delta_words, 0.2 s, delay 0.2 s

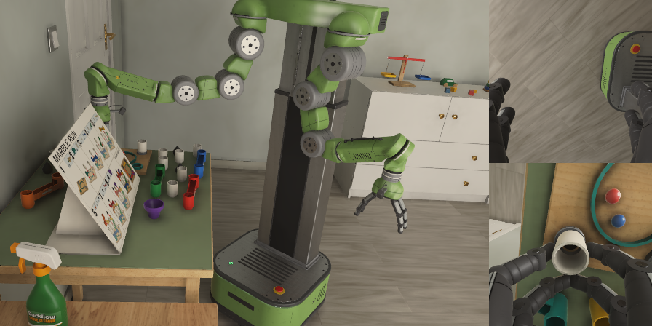R -480 636 1497, 0 100 0, 33 0 -94, 26, tips 19 -21 146, 18 22 146, -18 5 140, -18 -5 141. L 517 708 1220, 0 100 0, -80 0 61, 126, tips 18 74 147, 18 -74 147, -18 -74 147, -18 74 147. Base. Camera 688, 4 41 91, 100 -9 0

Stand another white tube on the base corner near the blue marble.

R down 8 close 15t500510496i500487495m500492496r500508496 L tipaway 0 B500500500
